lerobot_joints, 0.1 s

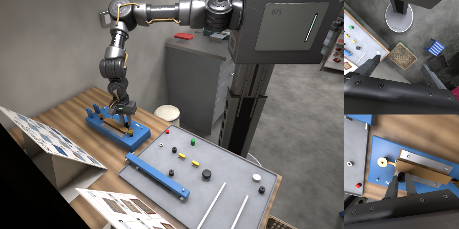R joints 66 97 -106 98 -50 -3 -88, 232 -661 88, 0 0 -100, -4 -100 0, 20. L joints 137 20 -88 139 -64 41 -140, 296 112 466, 0 0 -100, 0 100 0, 110. Torso joints 889. Camera 922 -393 714, -77 -5 -64, -5 100 -2
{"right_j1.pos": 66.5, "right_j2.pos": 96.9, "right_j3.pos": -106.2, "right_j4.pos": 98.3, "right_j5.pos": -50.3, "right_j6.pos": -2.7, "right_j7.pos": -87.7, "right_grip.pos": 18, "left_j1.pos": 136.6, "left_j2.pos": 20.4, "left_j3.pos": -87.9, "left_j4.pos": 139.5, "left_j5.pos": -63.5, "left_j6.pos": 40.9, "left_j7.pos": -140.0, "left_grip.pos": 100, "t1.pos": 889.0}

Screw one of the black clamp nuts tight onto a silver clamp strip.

{"right_j1.pos": 66.3, "right_j2.pos": 97.2, "right_j3.pos": -106.3, "right_j4.pos": 98.2, "right_j5.pos": -49.7, "right_j6.pos": -2.2, "right_j7.pos": -55.5, "right_grip.pos": 11, "left_j1.pos": 136.7, "left_j2.pos": 20.4, "left_j3.pos": -87.8, "left_j4.pos": 139.5, "left_j5.pos": -63.5, "left_j6.pos": 40.9, "left_j7.pos": -139.9, "left_grip.pos": 100, "t1.pos": 889.0}
